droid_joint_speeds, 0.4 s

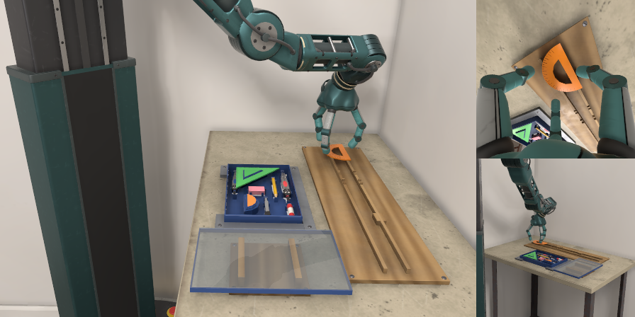R joints -61 39 48 39 -95 80, 258 458 38, 0 0 -100, 95 -32 0, 78, tips 0 -47 152, 41 23 153, -41 23 152. Torso joints 736. Base. Camera 722 -433 427, -60 69 -41, 75 66 2

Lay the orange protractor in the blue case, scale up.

[0.00, 0.06, -0.29, 0.00, 0.18, -0.15, 0.45, 0.000, 0.000, 0.000, 0.000, 0.000, 0.000, 0.000, 0.000, 0.000, 0.000, 0.000, 0.000, 0.000]
